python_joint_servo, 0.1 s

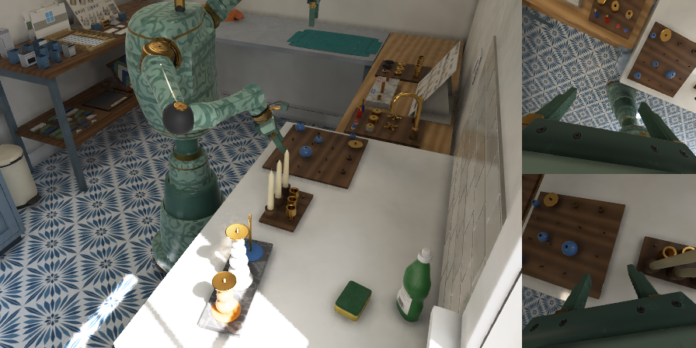R joints 74 59 -86 123 -150 77 31, 462 -217 147, 48 15 -87, 30 -95 0, 64. L joints 136 43 -117 79 162 -124 75, 482 307 434, 1 0 -100, 0 -100 0, 110. Torso joints 450. Base. Camera 690 -1490 945, -19 79 -59, 97 23 1
right.servo_j([1.287, 1.035, -1.495, 2.153, -2.619, 1.350, 0.540])
right.gripper.move(0.064)
left.servo_j([2.372, 0.742, -2.035, 1.381, 2.827, -2.165, 1.313])
left.gripper.move(0.110)
torso.move(0.450)
base.move(0.000, 0.000, 0.000)

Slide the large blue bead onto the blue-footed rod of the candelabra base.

right.servo_j([1.293, 0.873, -1.521, 2.090, -2.669, 1.388, 0.568])
left.servo_j([2.373, 0.742, -2.035, 1.380, 2.829, -2.166, 1.313])
